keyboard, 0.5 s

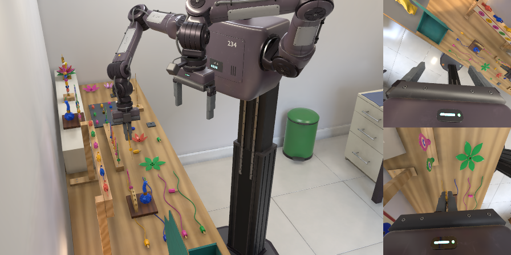R -266 894 1466, 7 97 -23, 95 0 30, 4. L 7 524 1020, 0 100 0, -73 0 68, 110. Base. Camera 1083, 0 50 87, 100 0 0

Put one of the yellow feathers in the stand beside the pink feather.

R> d3 f30 s97 x4
